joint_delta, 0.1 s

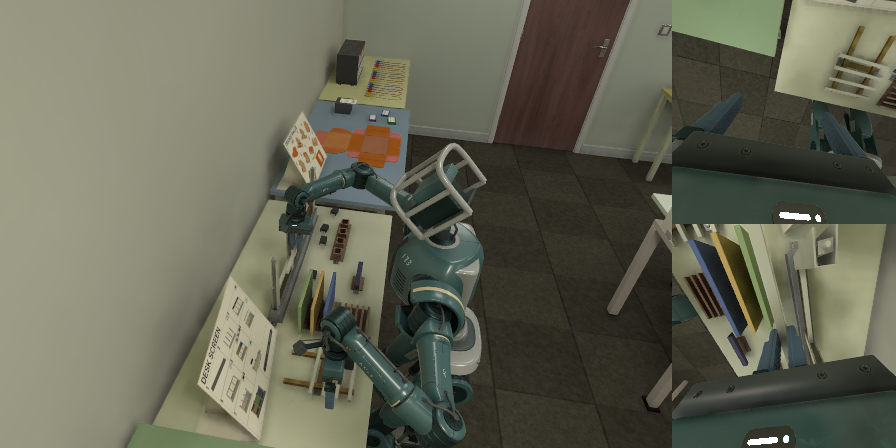R joints 100 36 -92 90 -82 94 -36, 498 -163 286, 0 0 -100, 100 1 0, 11. L joints 107 98 -77 125 106 -115 30, 269 420 353, 0 0 -100, 0 -100 0, 110. Torso joints 374. Base. Camera 200 1132 1342, 10 -81 -58, -99 -16 5

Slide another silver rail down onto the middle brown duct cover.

R508554505478497522426489 B500500500
